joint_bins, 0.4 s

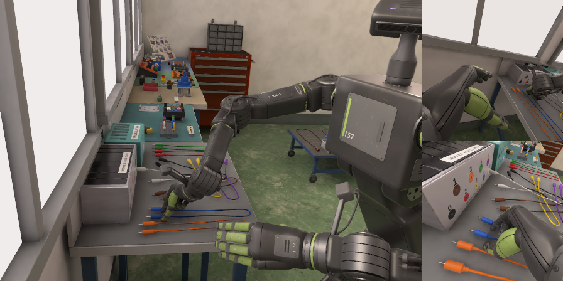R joints 79 16 -106 67 -128 97 -8, 595 -207 17, 43 -12 -89, -25 -97 1, 14, tips 15 26 124, 15 68 125, 7 43 74, -10 40 66, -21 39 59. L joints 31 50 -26 99 101 -43 14, 526 163 191, -2 -85 -53, -96 17 -23, 96, tips 15 12 123, 21 -106 124, 4 -106 125, -13 -107 122, -28 -104 102. Torso joints 455. Base. Camera 833 653 602, -37 -86 -36, -92 38 6

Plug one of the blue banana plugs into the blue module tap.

128 125 128 116 128 123 121 39 128 128 128 128 128 128 128 128 128 128 128 128 128 128 128 128 128 128 128 128 128 128 255 128 128 128 128 128 128 128 128 128 128 128 128 128 128 128 128 128 128 128
